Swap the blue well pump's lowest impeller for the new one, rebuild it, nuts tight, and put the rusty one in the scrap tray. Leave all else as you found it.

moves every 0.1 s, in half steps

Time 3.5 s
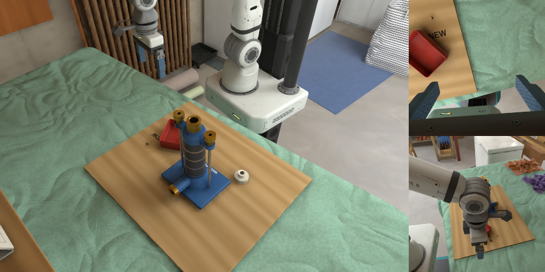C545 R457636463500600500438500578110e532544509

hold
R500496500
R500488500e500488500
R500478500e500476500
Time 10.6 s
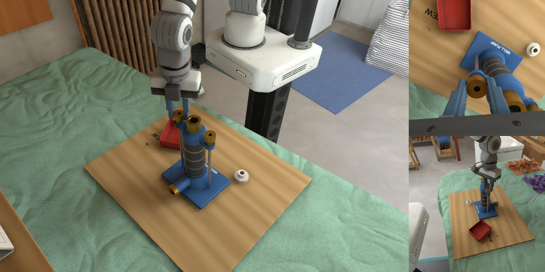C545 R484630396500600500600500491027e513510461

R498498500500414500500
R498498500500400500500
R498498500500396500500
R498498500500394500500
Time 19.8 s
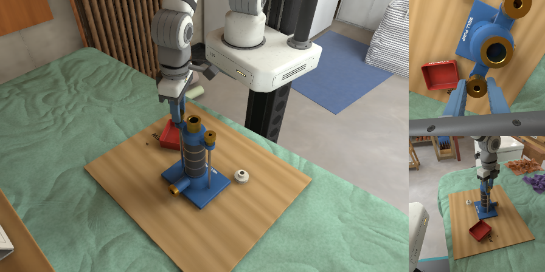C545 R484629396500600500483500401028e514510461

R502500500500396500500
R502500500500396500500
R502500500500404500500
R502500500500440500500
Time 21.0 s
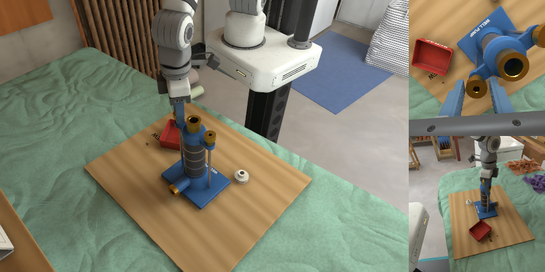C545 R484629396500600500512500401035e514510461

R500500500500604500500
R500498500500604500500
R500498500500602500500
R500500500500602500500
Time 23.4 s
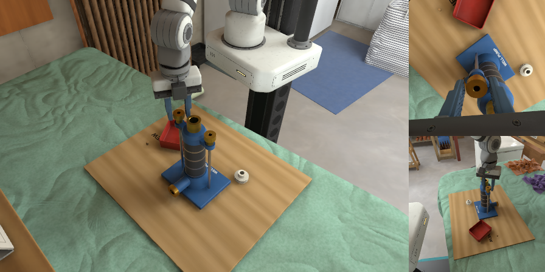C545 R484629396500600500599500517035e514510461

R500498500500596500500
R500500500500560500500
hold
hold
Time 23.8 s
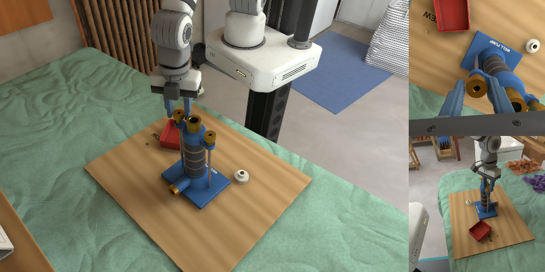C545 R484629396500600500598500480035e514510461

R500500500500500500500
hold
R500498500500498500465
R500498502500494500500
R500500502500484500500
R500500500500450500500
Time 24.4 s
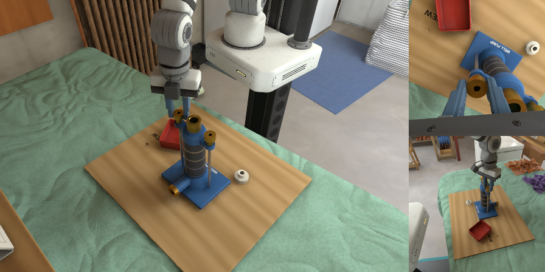C545 R484629396500600500599500486028e514510461

R500500500500414500500
R500500500500400500500
R502500500500398500500
R502500500500396500500
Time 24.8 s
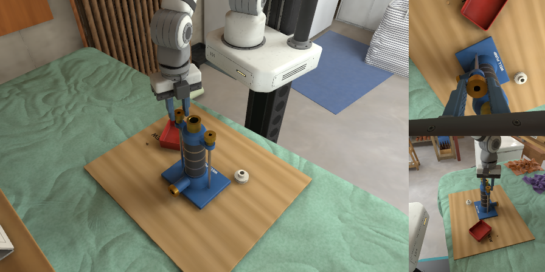C545 R484629396500600500585500552028e514510461

R502500500500396500500
R502500500498396500500
R502500500498396500500
R502500500500396500500
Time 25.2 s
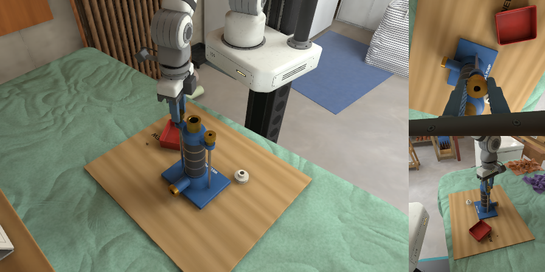C545 R484629396500600500523500597028e514510461

R502500500500398500500
R502500500500398500500
R502500500500396500500
R502500500500396500500
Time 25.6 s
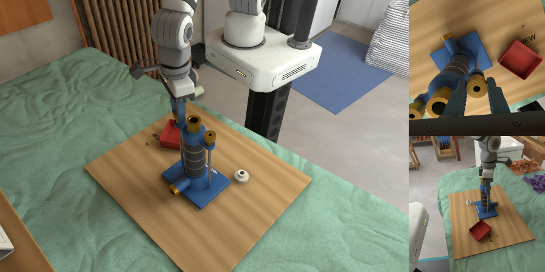C545 R484629396500600500448500586028e514510461

R502500500500396498500
R502500500500396498500
R502500500500398500500
R502500500500398500500
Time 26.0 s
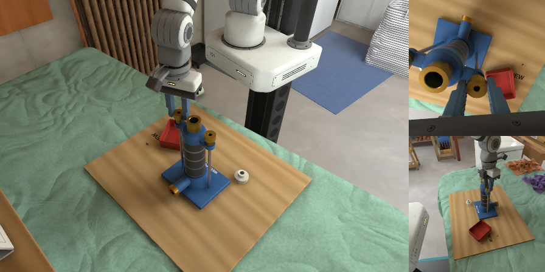C545 R484629396500600500403499525028e514510461

R500500500500396498500
R500500500500396498500
R500500500500398500500
R500500500500398500500
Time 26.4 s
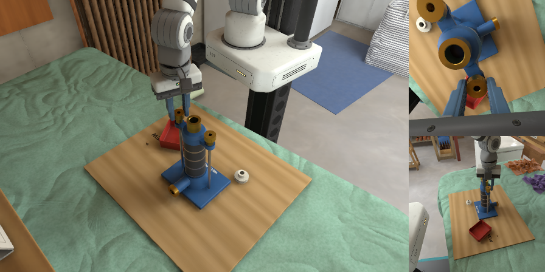C545 R484629396500600500413500450028e514510461

R500500500500396500500
R500500500500396500500
R500500500500396500500
R500500500500396500500
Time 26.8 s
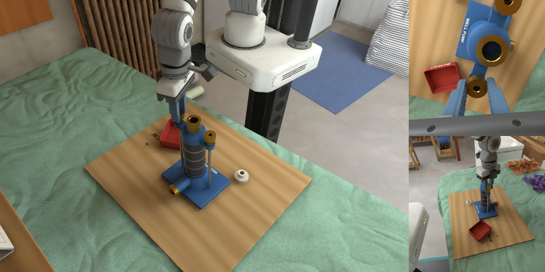C545 R484629396500600500474500403028e514510462

R500500500500398500500
R500500500500398500500
R500500500500404500500
R500500500500440500500
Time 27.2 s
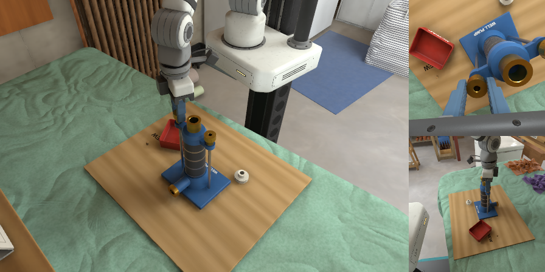C545 R484629396500600500547500412028e514510462

R500500500500478500500
hold
hold
R500500500500506500510
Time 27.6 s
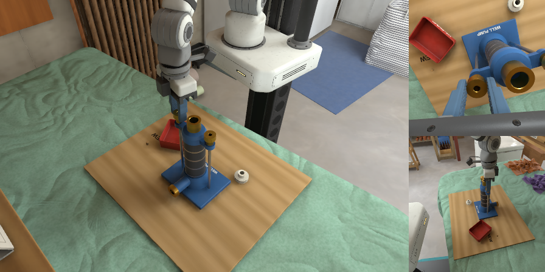C545 R484629396500600500555500417028e514510462

R500500500500518500507
R500500500500552500500
R500500500500584500500
R500500500500600500500
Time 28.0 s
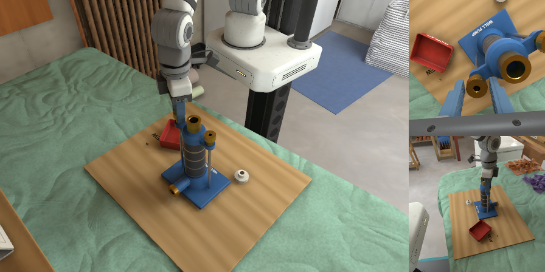C545 R484629396500600500522500402035e514510462

R500500500500604500500
R500498500500604500500
R500498500500602500500
R502500500500602500500
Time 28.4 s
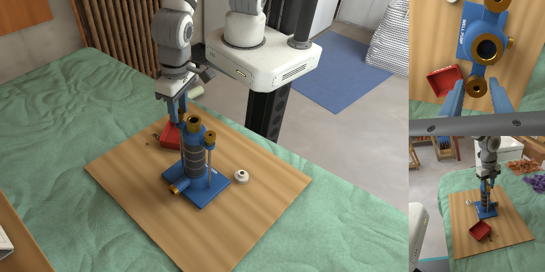C545 R484629396500600500447500415035e514510462

R502500500500604500500
R500500502500604500500
R500500502500602498500
R500500500500602498500
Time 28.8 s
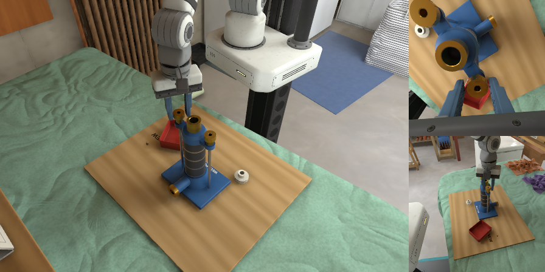C545 R484629396500600500403500477035e514510462

R500500500500604500500
R500500500502604500500
R500498500500604500500
R500500500500602500500
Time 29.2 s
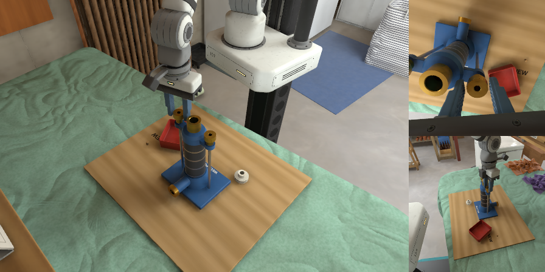C545 R484629396500600500410500543035e514510462

R500500500500602500500
R500500500500604500500
R500498500500604500500
R500498500500602500500
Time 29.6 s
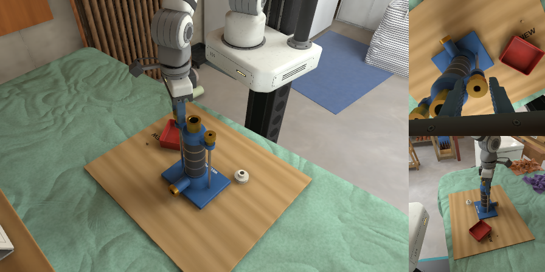C545 R484629396500600500476500597035e514510462

R500500500500602500500
R500500500500604500500
R500500502500604500500
R500500502500604500500
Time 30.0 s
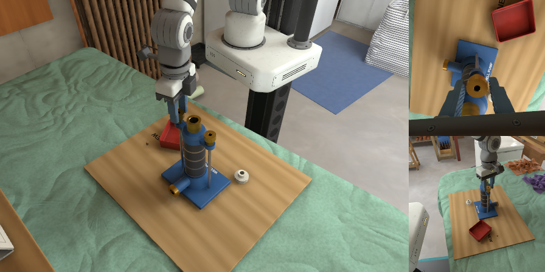C545 R484629396500600500551500586035e514510462

R500500500500604500500
R500500500500602500500
R500500500500602500500
R500498500500604500500
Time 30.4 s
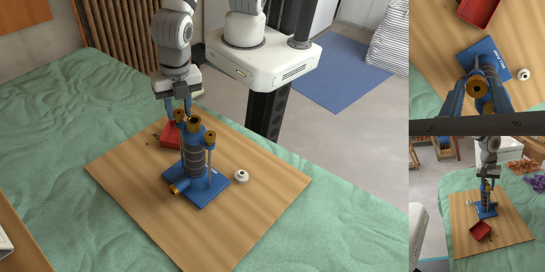C545 R484629396500600500597500526035e514510462

R500498500500596500500
R500500500500560500500
hold
hold
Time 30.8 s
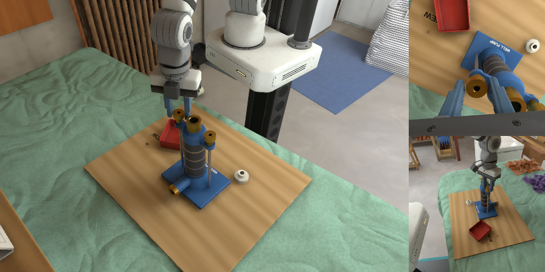C545 R484629396500600500598500480035e514510462

hold
R500500500500494500465
R500500500500482500500
R500498500500450500500
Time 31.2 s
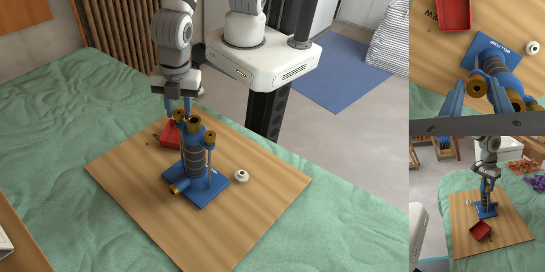C545 R484629396500600500599500486034e514510461

R500498500500416500500
R500498500500400500500
R500498500500396500500
R500498500500396500500
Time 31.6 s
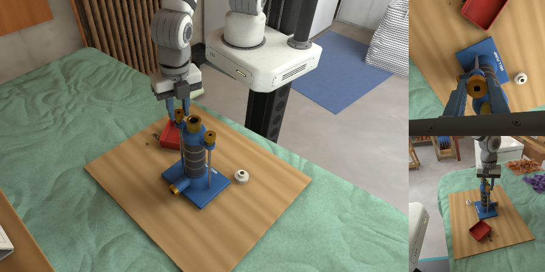C545 R484629396500600500585500553028e514510461

R500498500500396500500
R500498500500398500500
R500498500500398500500
R500498500500396500500
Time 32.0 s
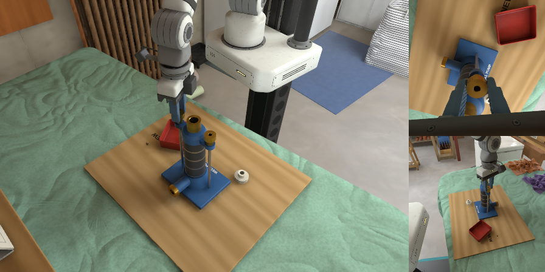C545 R484629396500600500524500597028e514510461

R500498500500396500500
R500498500500396498500
R500498500500396498500
R500498500500398500500
